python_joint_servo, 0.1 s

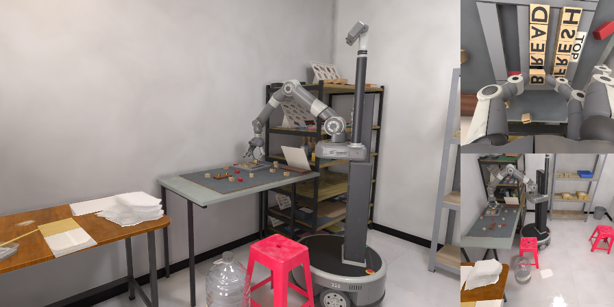R joints 9 44 -13 93 0 47 -15, 638 -195 85, 5 -3 -100, 91 -42 6, 28, tips 0 -27 175, 30 111 168, 0 25 178, -30 109 168. Torso joints 742. Base. Camera 27 1887 491, 37 -91 -17, -93 -37 -1
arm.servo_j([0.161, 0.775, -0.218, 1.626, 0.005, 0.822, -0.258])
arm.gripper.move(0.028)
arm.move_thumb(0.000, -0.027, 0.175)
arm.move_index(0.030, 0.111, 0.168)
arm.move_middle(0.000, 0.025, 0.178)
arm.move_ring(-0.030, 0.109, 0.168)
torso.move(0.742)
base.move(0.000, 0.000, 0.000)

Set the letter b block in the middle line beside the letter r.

arm.servo_j([0.161, 0.779, -0.217, 1.625, 0.007, 0.817, -0.256])
arm.gripper.move(0.014)
arm.move_thumb(0.000, -0.024, 0.175)
arm.move_index(0.030, 0.116, 0.164)
arm.move_middle(0.000, 0.021, 0.177)
